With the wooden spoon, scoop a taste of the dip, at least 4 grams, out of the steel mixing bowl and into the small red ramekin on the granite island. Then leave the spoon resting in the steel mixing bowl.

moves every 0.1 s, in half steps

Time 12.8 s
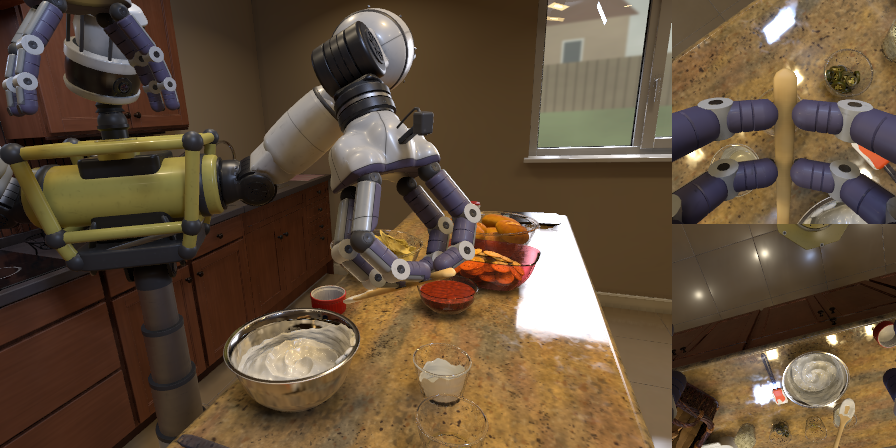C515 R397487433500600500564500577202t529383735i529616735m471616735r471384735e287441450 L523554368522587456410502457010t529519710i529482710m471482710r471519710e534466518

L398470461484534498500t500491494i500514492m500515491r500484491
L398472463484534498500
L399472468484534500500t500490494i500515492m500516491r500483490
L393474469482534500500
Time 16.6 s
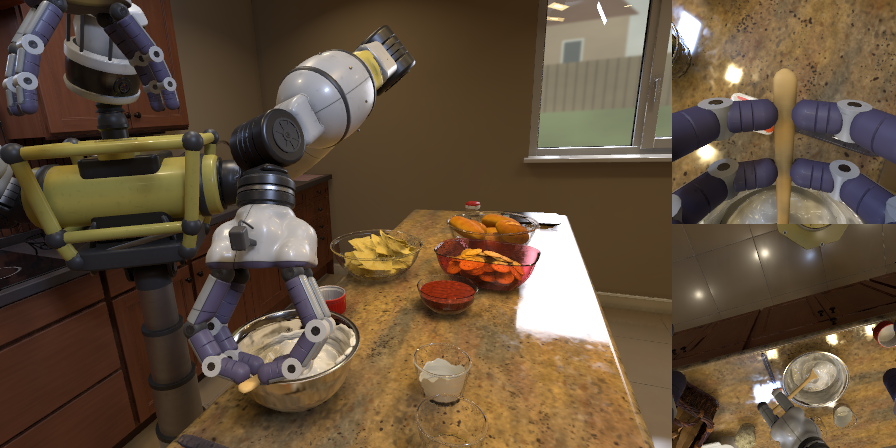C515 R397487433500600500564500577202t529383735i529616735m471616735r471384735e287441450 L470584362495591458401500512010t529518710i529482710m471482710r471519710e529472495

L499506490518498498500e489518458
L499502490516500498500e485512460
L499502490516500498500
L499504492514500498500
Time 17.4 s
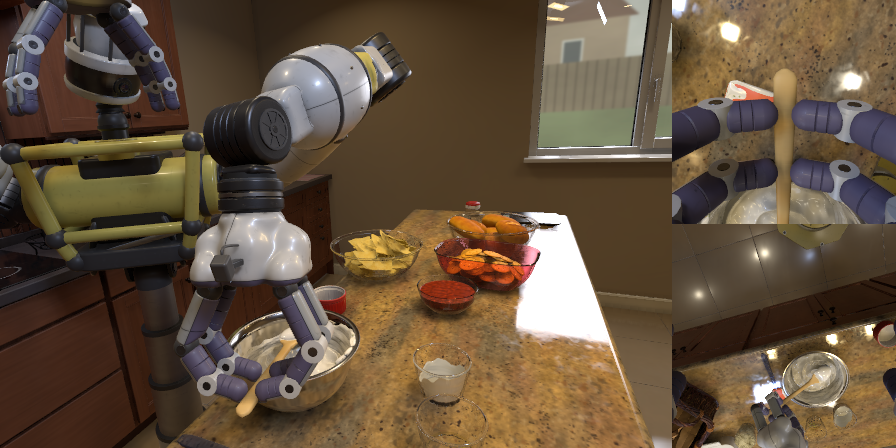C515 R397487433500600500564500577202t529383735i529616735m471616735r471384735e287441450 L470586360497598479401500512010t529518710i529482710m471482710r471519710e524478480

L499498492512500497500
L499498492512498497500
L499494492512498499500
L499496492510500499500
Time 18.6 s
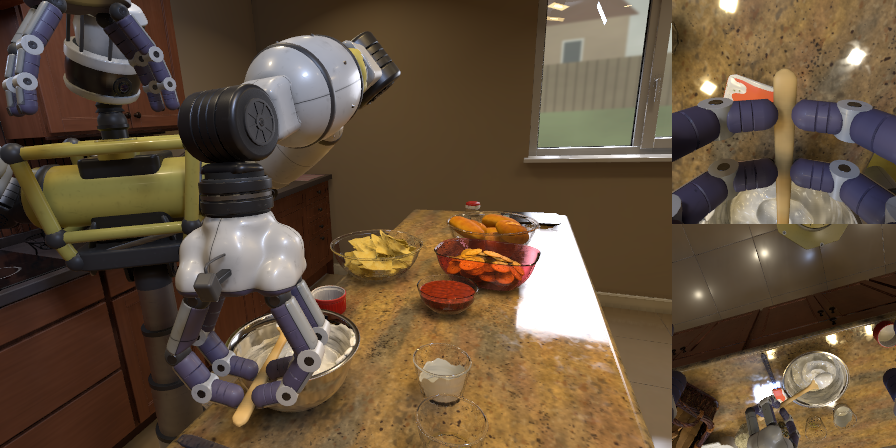C515 R397487433500600500564500577202t529383735i529616735m471616735r471384735e287441450 L470585358499600491401500512010t529518710i529482710m471482710r471519710e517479471

L500500502
hold
hold
L500498500
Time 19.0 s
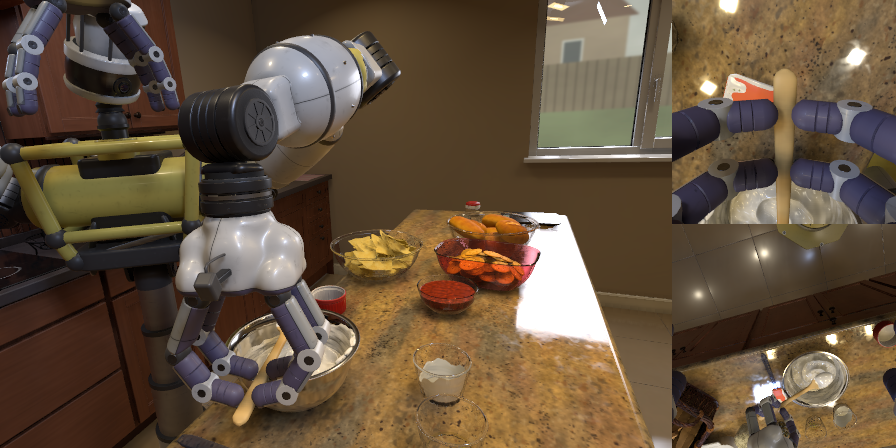C515 R397487433500600500564500577202t529383735i529616735m471616735r471384735e287441450 L470585358499600491401500512010t529518710i529482710m471482710r471519710e517478471

hold
L500498502
L485488520500510500500
L469474543500520500500t500487491i500517491r500479487
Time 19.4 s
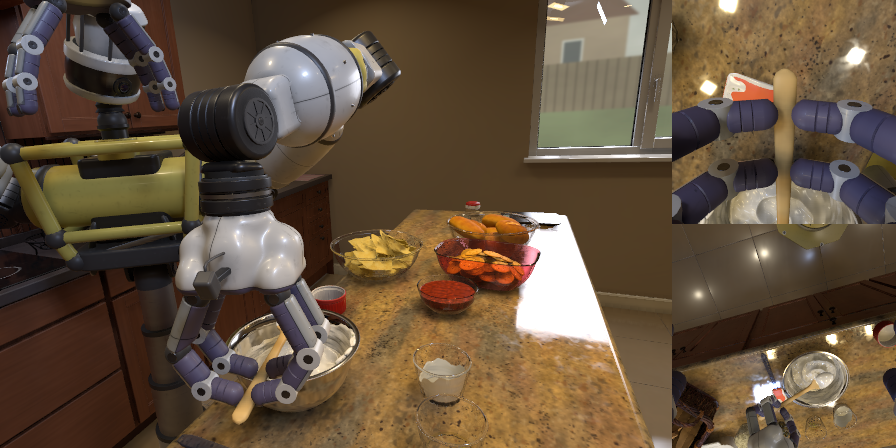C515 R397487433500600500564500577202t529383735i529616735m471616735r471384735e287441450 L469584359499600491401500514010t529518710i529482710m471482710r471519710e517478472

L457466569496528502500
L455468585494532503500e544490566
L458470596491532505500e555498577
L462470598491530507500e559506582
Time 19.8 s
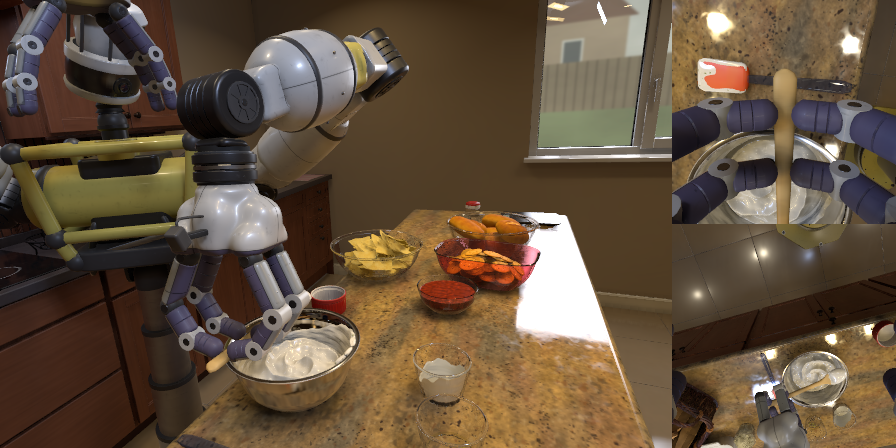C515 R397487433500600500564500577202t529383735i529616735m471616735r471384735e286441450 L460578375496599486406501534010t529518710i529482710m471482710r471519710e525475485

L465470603491530507500e562512586
L467472605493532507500
L469480605495532509500
L473488604497530510500
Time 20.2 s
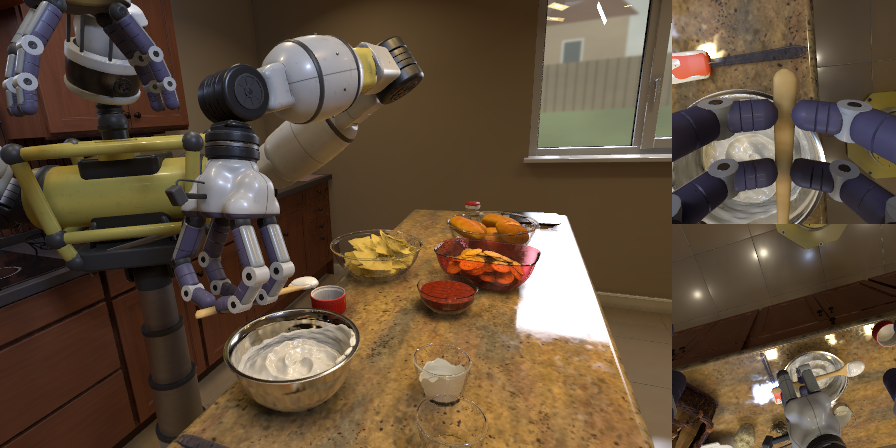C515 R397487433500600500564500577202t529383735i529616735m471616735r471384735e286441450 L452572396489597479416503554010t529518710i529482710m471482710r471519710e537477503

L475494604499530510500
L477498606499530508500e552550567
L479504606499530508500e552558567
L483510609499530508500e550566567
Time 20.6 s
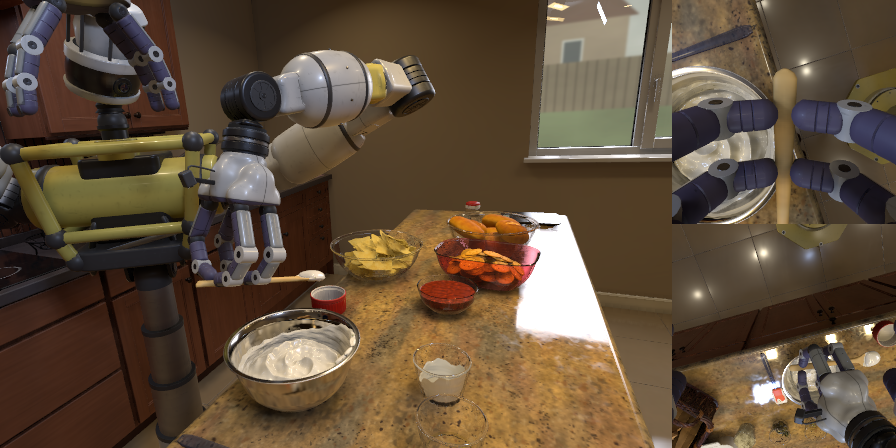C515 R397487433500600500564500577202t529383735i529616735m471616735r471384735e286441450 L447571417480595477429502570010t529518710i529482710m471482710r471519710e548487519

L485516607501528508500e548570566
L487518603501528508500
L488522595503526506500
L491522590503524506500
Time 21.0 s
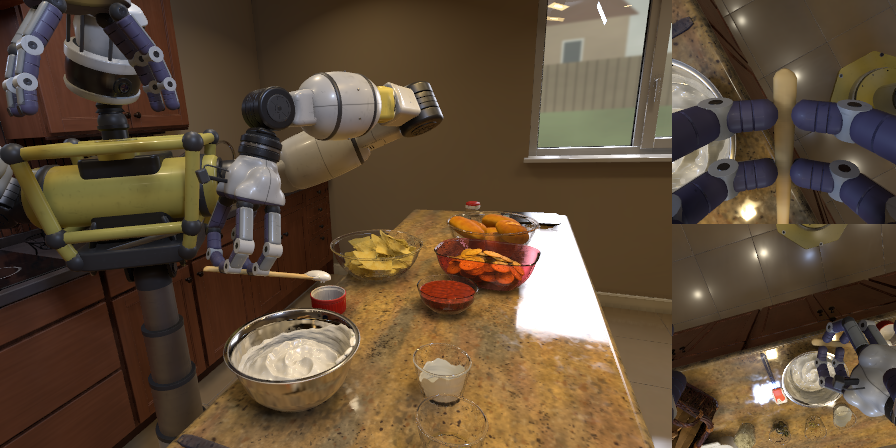C515 R397487433500600500564500577202t529383735i529616735m471616735r471384735e286441450 L444574438472594478443502582010t529518710i529482710m471482710r471519710e557501533

L494524584503522506500
L497522576503522504500
L498514548504514502500
L500506520
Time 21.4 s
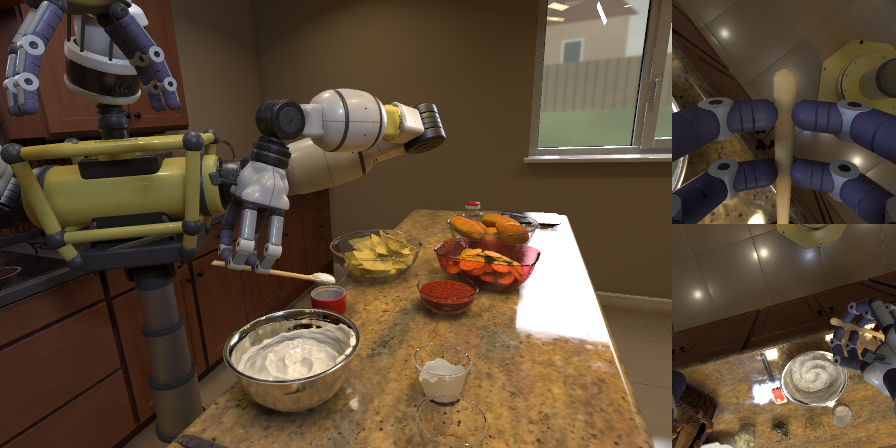C515 R397487433500600500564500577202t529383735i529616735m471616735r471384735e286441450 L443578452467593481455502589010t529518710i529482710m471482710r471519710e562514543

L500502502
hold
hold
hold
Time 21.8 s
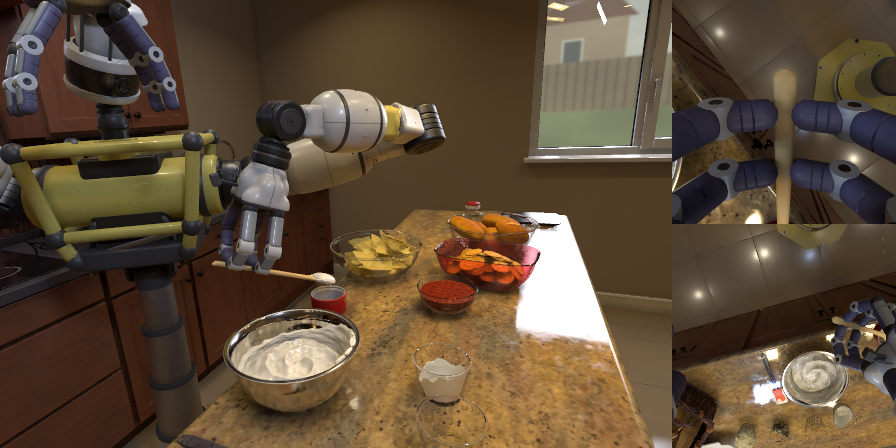C515 R397487433500600500564500577202t529383735i529616735m471616735r471384735e287441450 L443579453466593483456500590010t529518710i529482710m471482710r471519710e562514542

hold
L508478513496506514500
L517456526493512527500
L528446534492516535500
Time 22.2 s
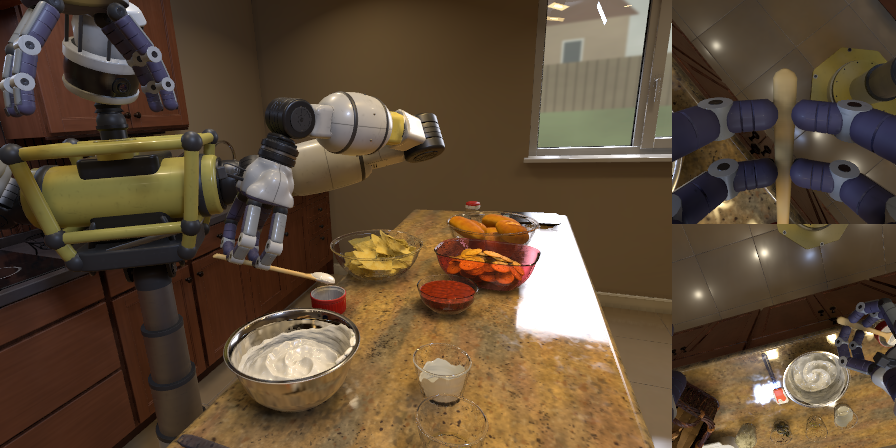C515 R396487432500600500564500577202t529383735i529616735m471616735r471384735e286441450 L443576455461591483458499591010t529518710i529482710m471482710r471519710e564524549

L531448530496516536500
L531452524500518536500
L534456522502518536500
L538462521504518535500
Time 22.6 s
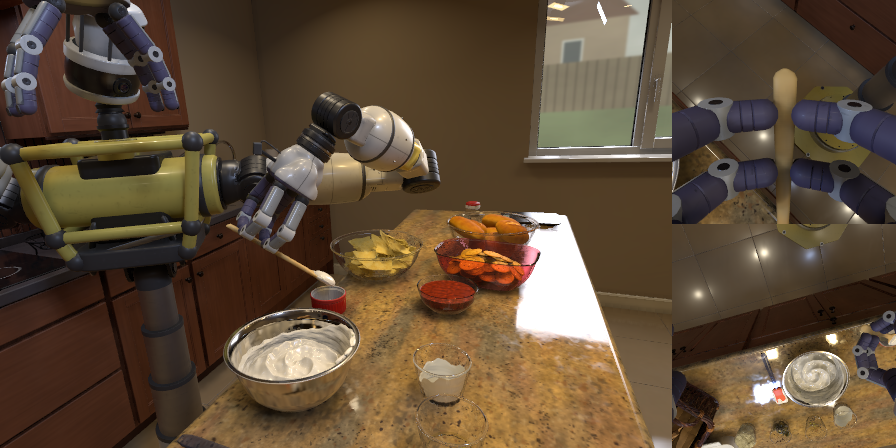C515 R397487433500600500564500577202t529383735i529616735m471616735r471384735e286441450 L450563461435575486471493596010t529518710i529482710m471482710r471519710e564549562

L540466517508518535500
L541470511510520533500
L542476505510522531500
L540482501512522530500
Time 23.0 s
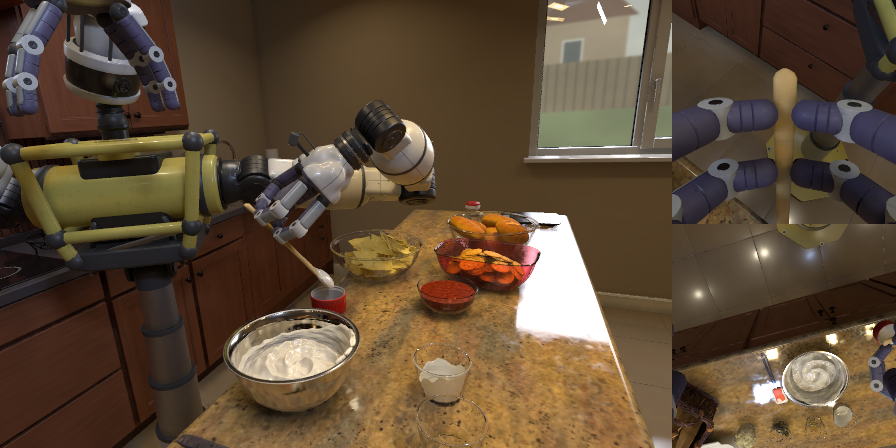C515 R397487433500600500564500577202t529383735i529616735m471616735r471384735e286441450 L457556465418557499488483598010t529518710i529482710m471482710r471519710e563558566

L538486499514524530500
L539492493517524528500
L536498488519524526500
L534506482521524525500
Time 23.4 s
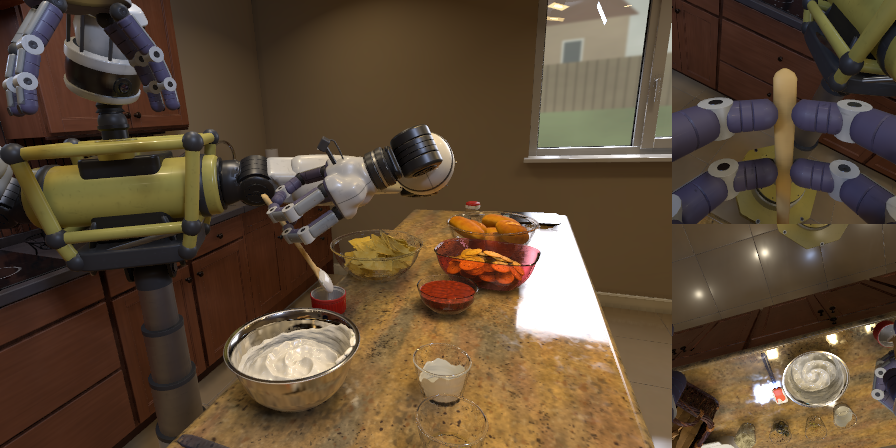C515 R397487433500600500564500577202t529383735i529616735m471616735r471384735e287441450 L465553465409537519509472596010t529518710i529482710m471482710r471519710e564550561

L533512480521524523500
L531524478522524519500
L527534475520524517500e494404401
L525534477515518512500
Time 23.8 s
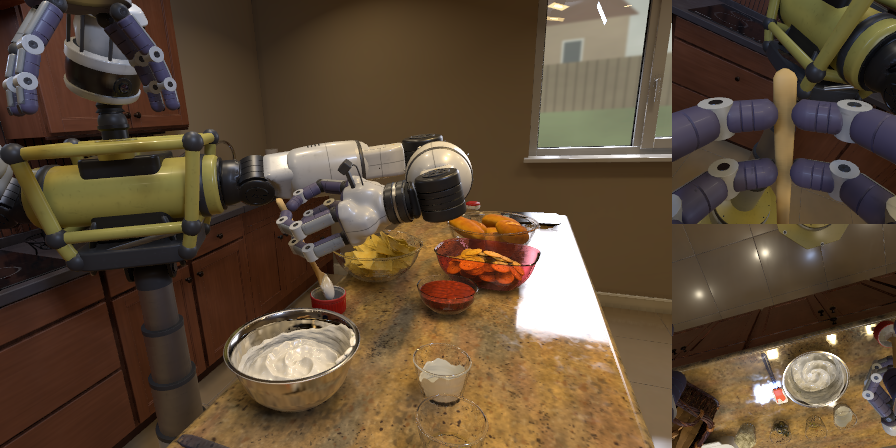C515 R397487433500600500564500577202t529383735i529616735m471616735r471384735e287441451 L472557461409518538529462588010t529518710i529482710m471482710r471519710e565531546

L523526481509510505500
L522514489
L519506490
L513492494
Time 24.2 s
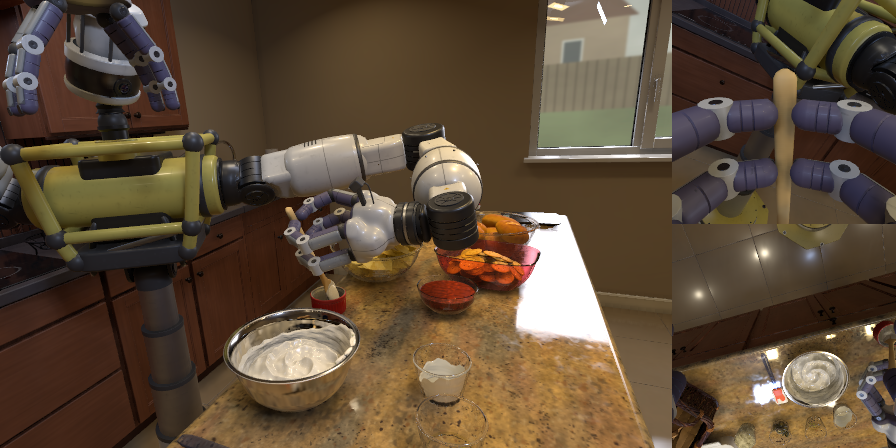C515 R397487433500600500564500577202t529383735i529616735m471616735r471384735e287441451 L476560458410513543534459585010t529518710i529482710m471482710r471519710e564526537

L504476497
L495464505496498498500
L489460511495494495500i500517492m500520488
L481462520489486489500
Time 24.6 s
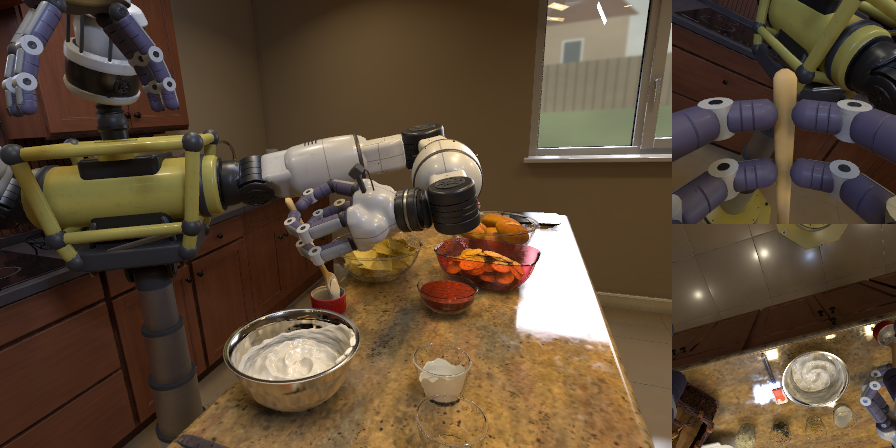C515 R397487433500600500564500577202t529383735i529616735m471616735r471384735e287441450 L476555459410515542533460586010t529518710i529482710m471482710r471519710e564526541

L475466527482480484500
L466474532478474479500
L460484527479474477500
L455496519481476477500
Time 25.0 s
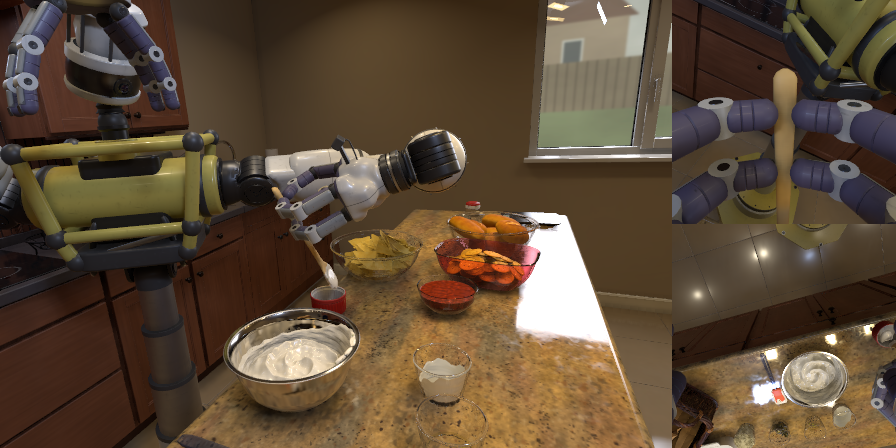C515 R397487433500600500564500577202t529383735i529616735m471616735r471384735e287441450 L469550464409535523513469594010t529518710i529482710m471482710r471519710e565544558

L452504514483480476500
L448512512485480472500
L449516508488480470500
L451522502490482469500
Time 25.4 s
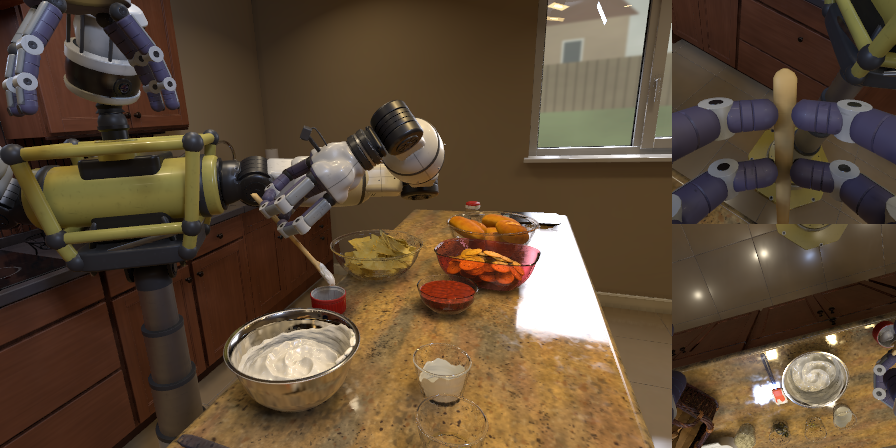C515 R397487433500600500564500577202t529383735i529616735m471616735r471384735e287441450 L460552465415552508496478598010t529518710i529482710m471482710r471518710e564554562

L452526498490482469500
L455532492492482467500
L457536489494482467500
L462542483496482467500
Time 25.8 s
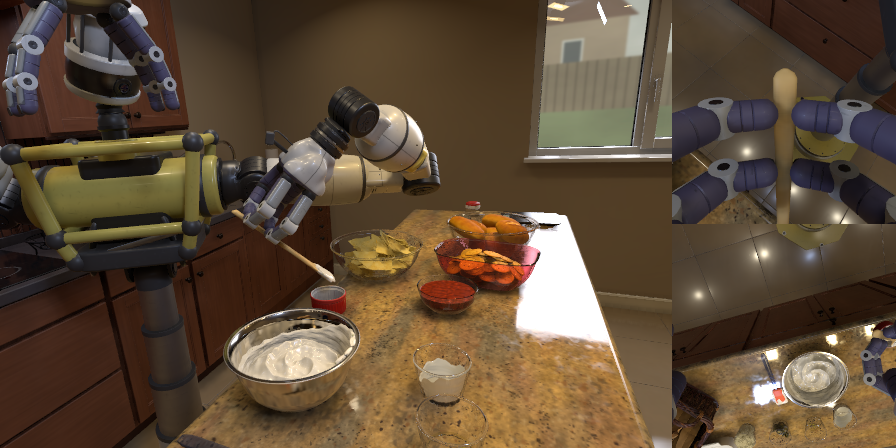C515 R397487433500600500564500577202t529383735i529616735m471616735r471384735e287441450 L450559463432573493477488597010t529518710i529482710m471482710r471519710e565547560

L464546480496482465500
L469550476498482466500
L471552472502482466500
L478554469504482466500e482370435
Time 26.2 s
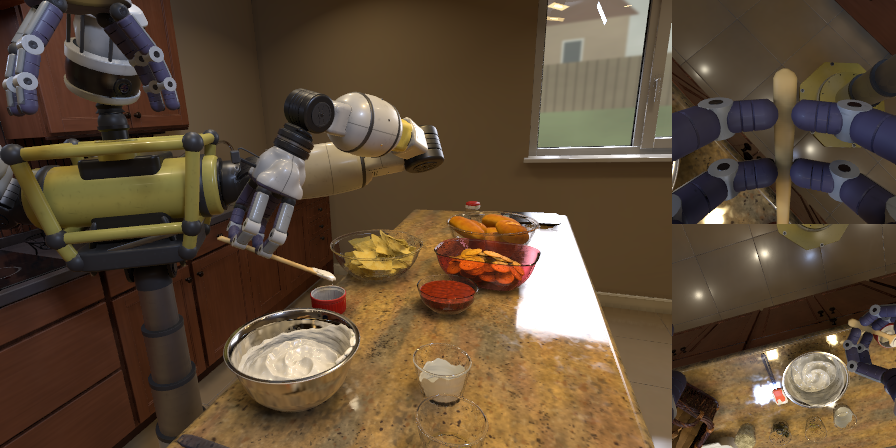C515 R397487433500600500564500577202t529383735i529616735m471616735r471384735e287441451 L445570458453587485463496593010t529518710i529482710m471482710r471519710e564525552

L482554468506484466500e477378421
L489538478503490478500e479424439
L495518491499496492500e491478475
hold
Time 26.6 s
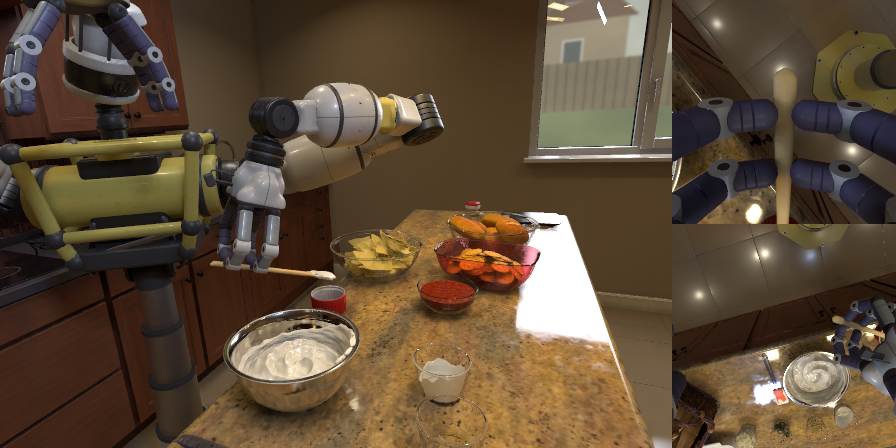C515 R397487433500600500564500577202t529383735i529616735m471616735r471384735e287441450 L442578453470594485456500590010t529518710i529482710m471482710r471519710e560507540

hold
hold
hold
hold
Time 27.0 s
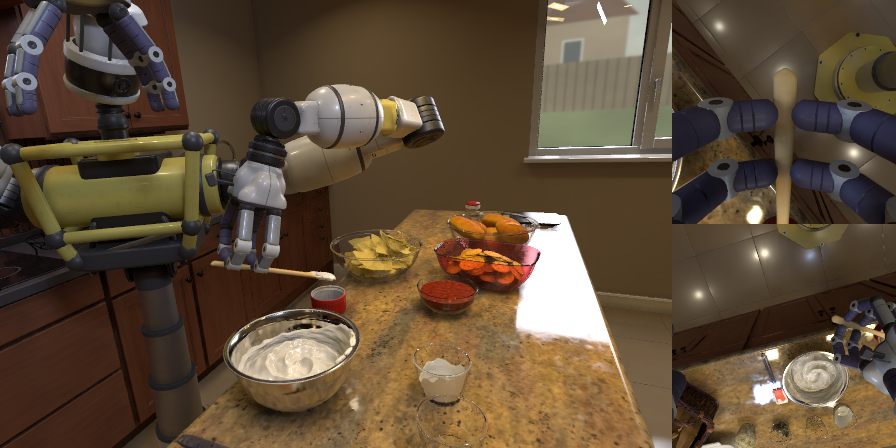C515 R397487433500600500564500577202t529383735i529616735m471616735r471384735e287441450 L443578453469594484456500590010t529518710i529482710m471482710r471519710e560509541

hold
hold
hold
hold
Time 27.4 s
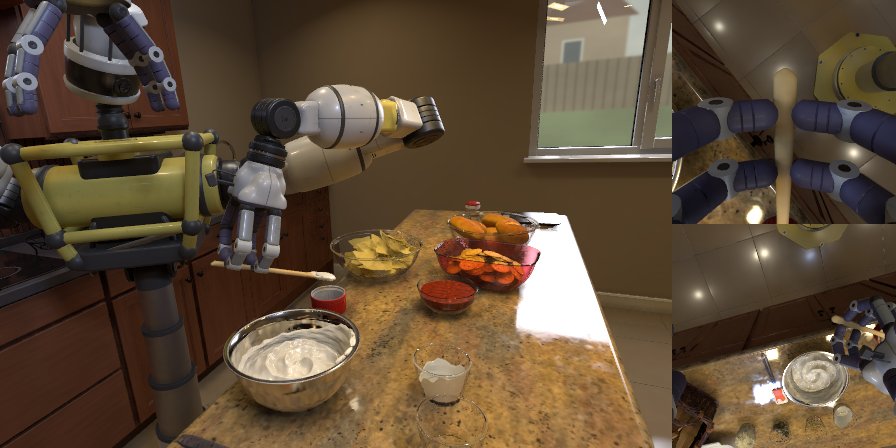C515 R397487433500600500564500577202t529383735i529616735m471616735r471384735e287441450 L443578453469594484456500590010t529518710i529482710m471482710r471519710e560509541

hold
hold
hold
hold
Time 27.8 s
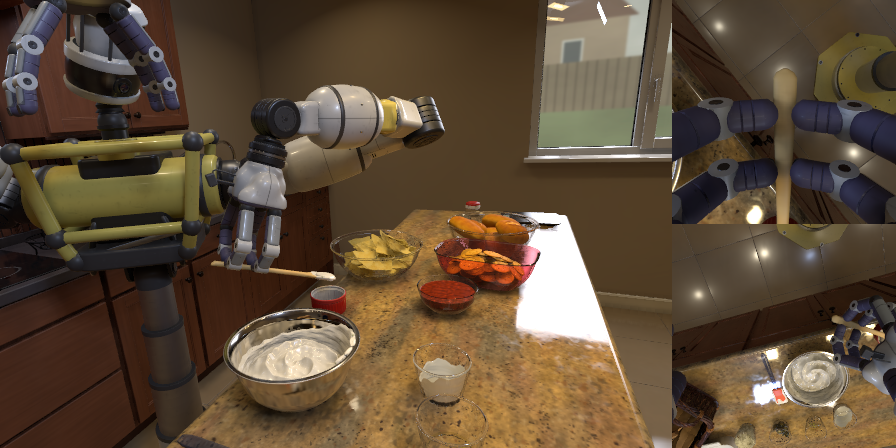C515 R397487433500600500564500577202t529383735i529616735m471616735r471384735e287441450 L443578453469594484456500590010t529518710i529482710m471482710r471519710e560509541

hold
hold
L494496465503496494500
L486492430505494491500
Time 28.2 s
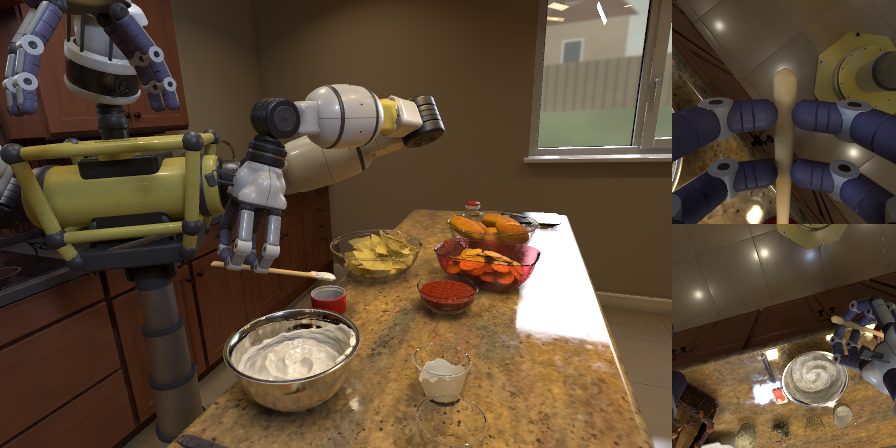C515 R397487433500600500564500577202t529383735i529616735m471616735r471384735e287441450 L443578453469594484456500590010t529518710i529482710m471482710r471519710e559506538

L481486407507492489500
L484486403505492489500
L488484404503490490500e446426413
L490484400501490494500
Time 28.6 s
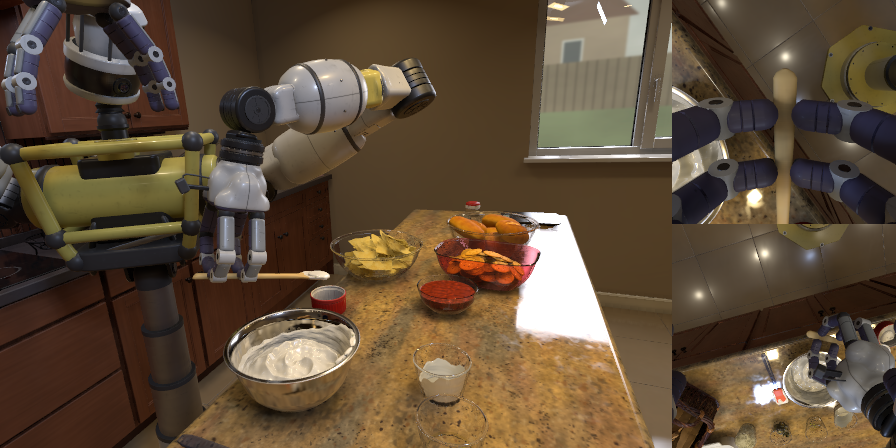C515 R397487433500600500564500577202t529383735i529616735m471616735r471384735e287441450 L440576435477597489451499587010t529518710i529482710m471482710r471519710e547485519

L489484390498488496500
L489486390498490496500
L489486388496488498500
L491488388496488500500e456480434
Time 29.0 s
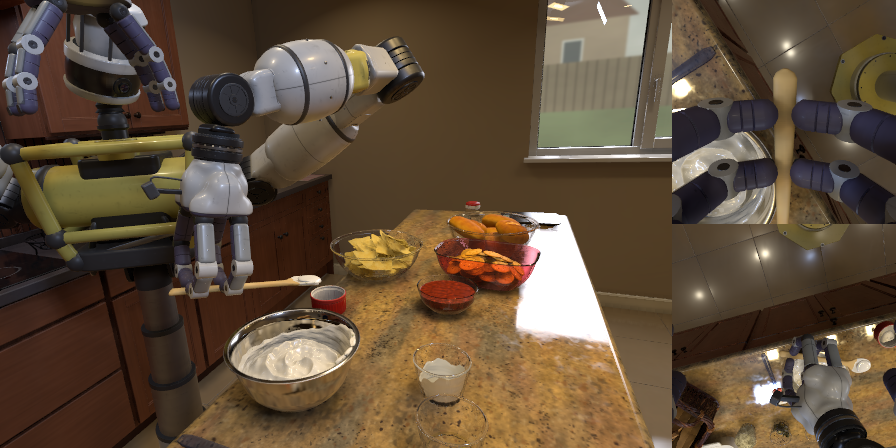C515 R397487433500600500564500577202t529383735i529616735m471616735r471384735e287441451 L437573410481598490444498583010t529518710i529482710m471482710r471519710e536476502

L495490389494488501500e461490439
L498490387492488503500e466494446
L499484391487488506500e479502461
L503472392484488512500
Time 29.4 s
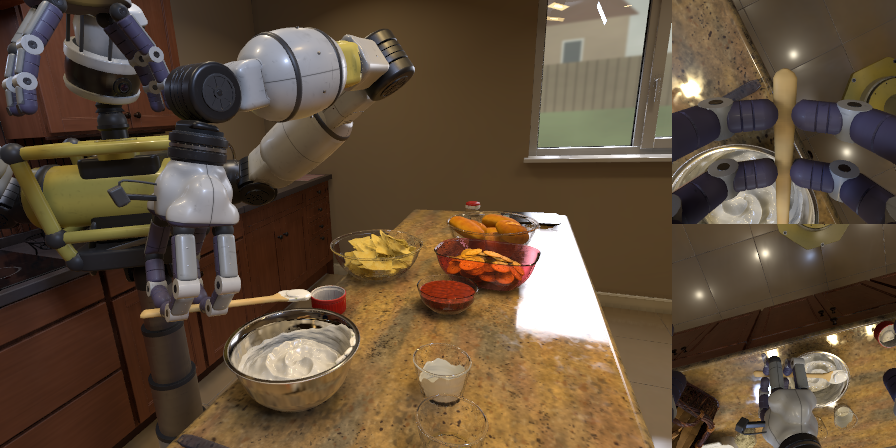C515 R397487433500600500564500577202t529383735i529616735m471616735r471384735e287441450 L436570387480597486438498578010t529518710i529482710m471482710r471519710e528475489

L511464397480488518500
L516464405475488521500
L523482444473490521500
L530506488475494521500
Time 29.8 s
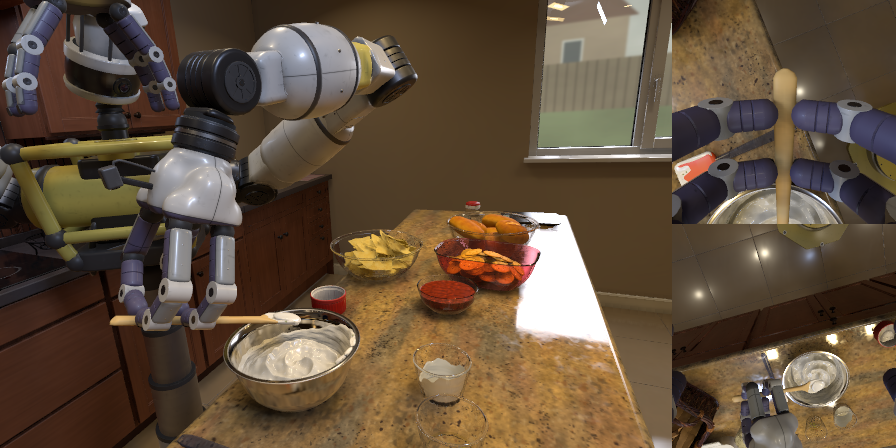C515 R397487433500600500564500577202t529383735i529616735m471616735r471384735e287441450 L437564370470592475433498574010t529518710i529482710m471482710r471518710e531479488

L532534516480498518500
L531550524486498512500e562560554
L525558523493500507500
L520558521496500503500
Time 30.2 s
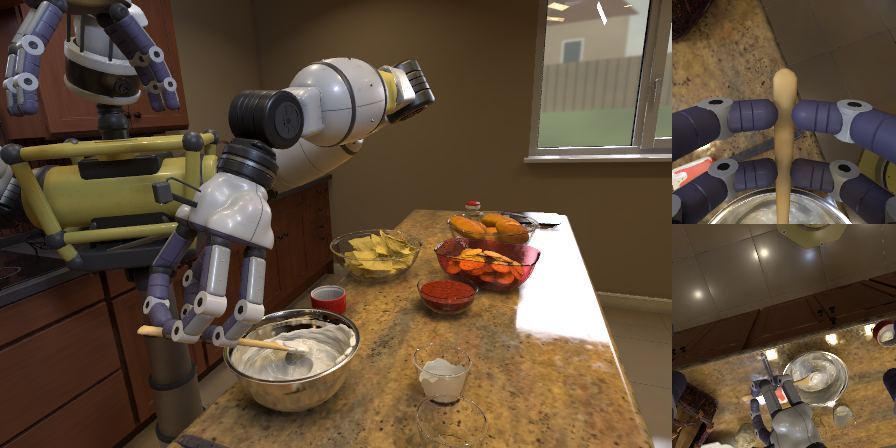C515 R397487433500600500564500577202t529383735i529616735m471616735r471384735e287441450 L443573372462585464431500573010t529518710i529482710m471482710r471519710e543490499

L516550516
L512544514
L511536509
L507530507
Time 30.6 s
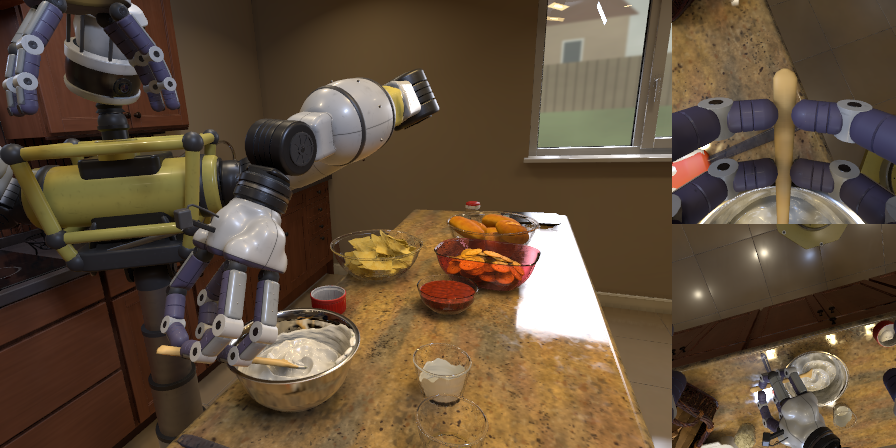C515 R397487433500600500564500577202t529383735i529616735m471616735r471384735e287441450 L446582375461584463431500573010t529518710i529482710m471482710r471519710e546494501

L505516505
hold
hold
L500500500
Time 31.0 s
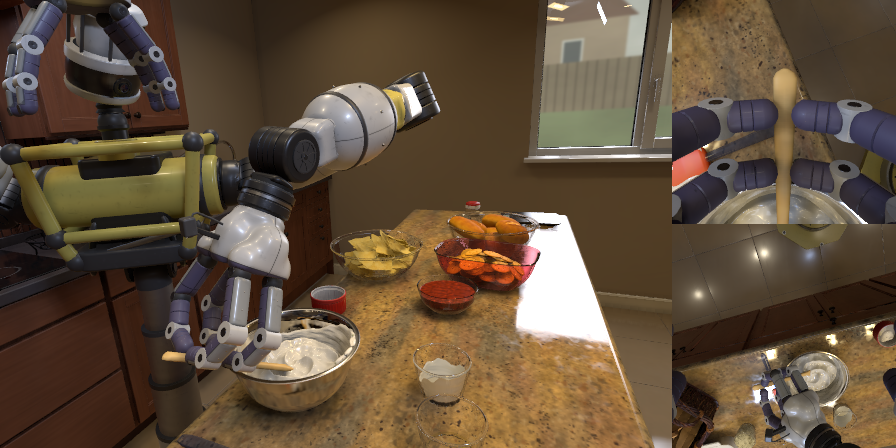C515 R397487433500600500564500577202t529383735i529616735m471616735r471384735e287441450 L447584375461584463431500573010t529518710i529482710m471482710r471519710e546495502

L500500500500500500500t500490493i500513495m500516492r500484491
L500502500t500496497i500504498m500506497r500494497
L498504500t500501500i500499500m500499500r500501500
Lt500503500i500497500m500497500r500503500
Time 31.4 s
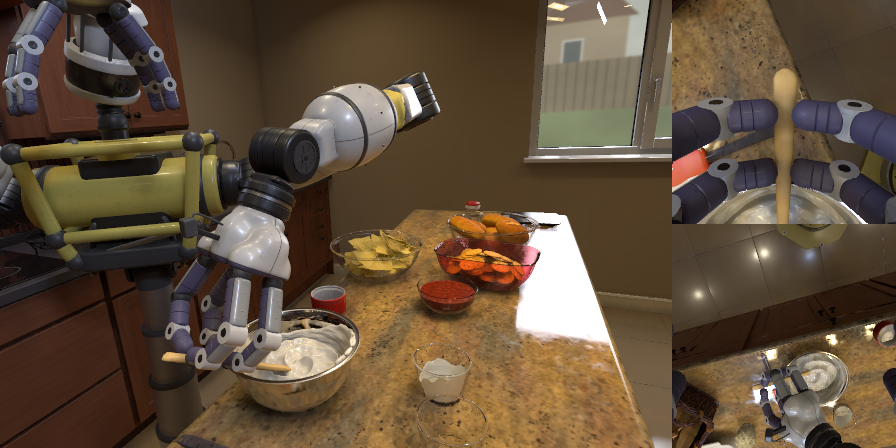C515 R397487433500600500564500577202t529383735i529616735m471616735r471384735e287441450 L447584375461584463431500573010t529518710i529482710m471482710r471519710e546495502

L500498500t500506500i500495500m500494500r500506500
L505486505t500517502i500483500m500482500r500517500
L513472512t500518509i500473521m500473521r500527521
L524452521t500528522i500466524m500467524r500526521
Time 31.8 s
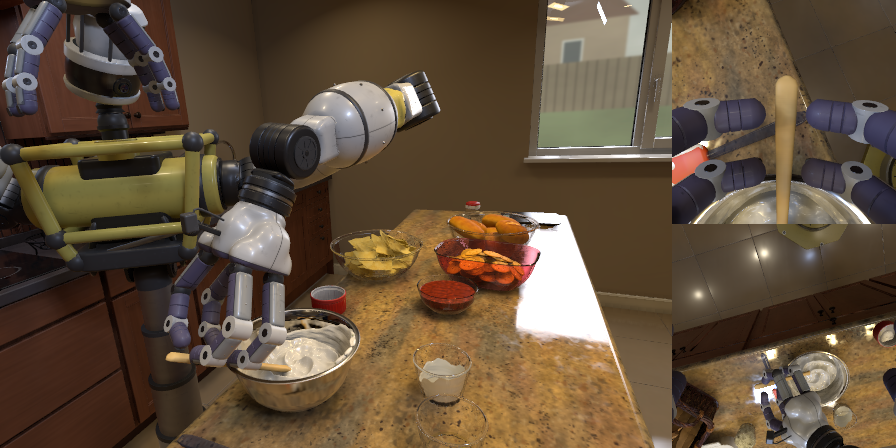C515 R397487433500600500564500577202t529383735i529616735m471616735r471384735e287441450 L448582376461584463431500573042t529534713i529467715m471466715r471534715e547495503

L531434530t500537521i500469517m500470517r500534518e521506545
L538418535t500538513i500464506m500464506r500537507
L540414539t500538504i500461502m500461502r500542503
L538416537t500537500i500461501m500465501r500534501
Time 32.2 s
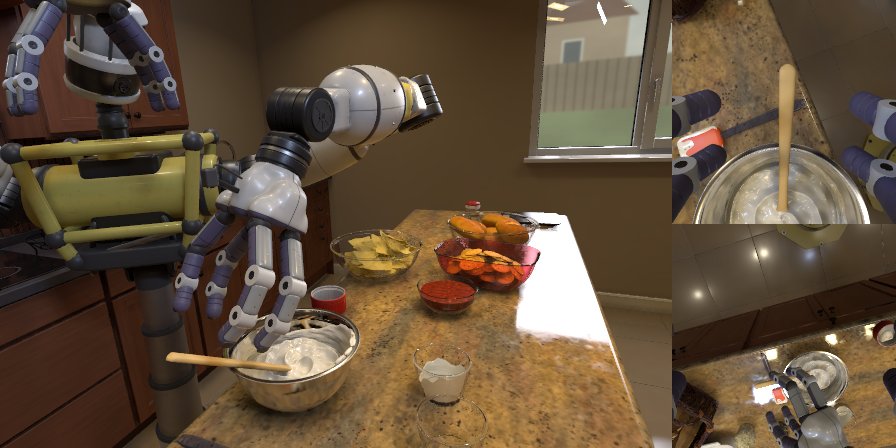C515 R397487433500600500564500577202t529383735i529616735m471616735r471384735e286441450 L455567383461584462431501573133t529579735i529421735m471421735r471580735e551496514

L532426532t500536499i500464500m500465500r500535500
L520456519t500524500i500476500m500476500
Li500486500m500484500r500516500
L500500498502500500500t500503500i500496500m500495500r500505500
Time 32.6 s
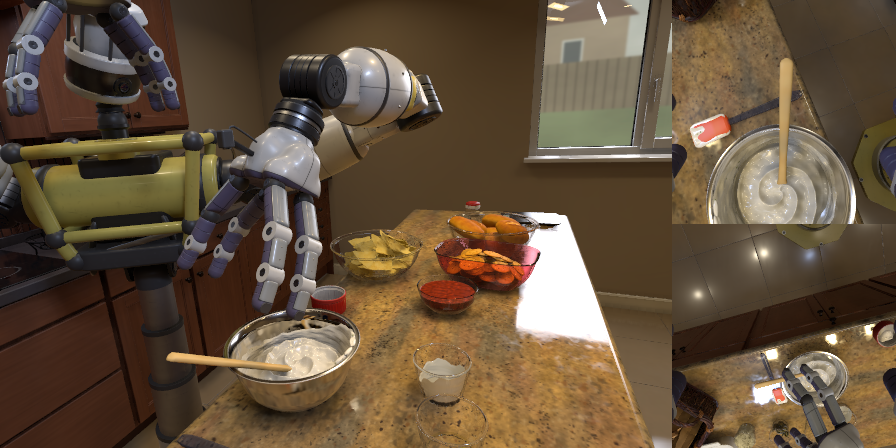C515 R397487433500600500564500577202t529383735i529616735m471616735r471384735e286441450 L460557387461584462431500573202t529616735i529384735m471384735r471615735e553495520

Lt500501500
hold
hold
hold
